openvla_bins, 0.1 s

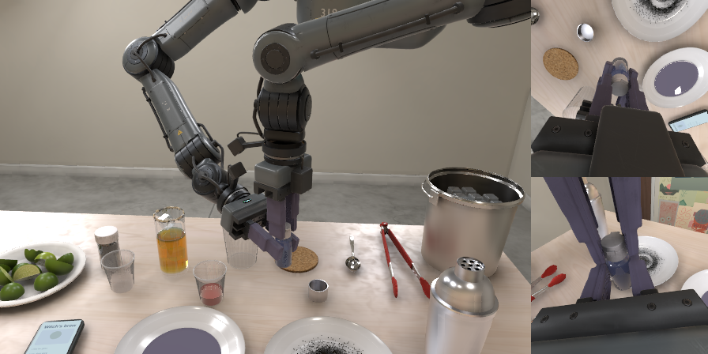R 32 121 714, 66 52 -55, -73 27 -62, 29. L 30 84 700, 1 92 40, -63 31 -71, 23. Base. Camera 545, 0 -92 -40

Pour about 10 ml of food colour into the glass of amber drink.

128 128 128 129 134 130 0 127 128 129 128 90 112 0 128 128 128
